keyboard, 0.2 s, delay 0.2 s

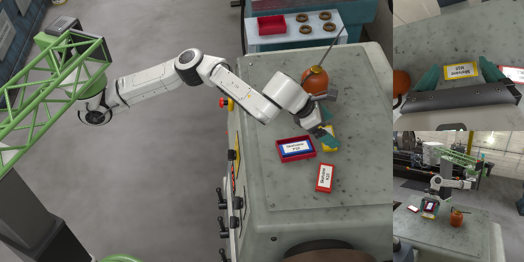R 282 897 743, 64 76 -1, -3 0 -100, 94. Camera 943, -9 75 65, 99 11 0

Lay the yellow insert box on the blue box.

> a1 f6
